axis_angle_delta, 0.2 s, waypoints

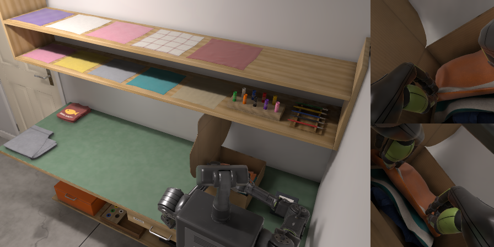R 555 103 83, 30 0 -95, 88 38 28, 0, tips 16 48 121, 22 57 126, 4 50 123, -12 49 122, -28 51 109. L 553 248 89, 31 10 -95, -87 -38 -32, 1, tips 14 -42 122, 21 -58 125, 5 -59 125, -13 -52 122, -27 -54 109. Base. Camera -678 -256 1384, 71 41 -58, 50 -86 0

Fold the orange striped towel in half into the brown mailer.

right position: -0.5 0.0 0.0; rotation: -0.05 1.00 0.00 2.5; thumb: 0.1 1.0 -0.4; index: -0.2 -1.4 -0.6; middle: 0.0 -0.1 -0.1; ring: 0.0 0.0 0.0
left position: -0.5 0.0 -0.1; rotation: -0.18 0.98 0.12 2.1; gripper: 0.0; thumb: 0.3 -1.3 -0.6; index: -0.1 1.0 -0.4; middle: 0.0 0.6 -0.3; ring: 0.0 -0.1 0.0; little: 0.0 0.0 0.0
base: 0.0 0.0 0.0
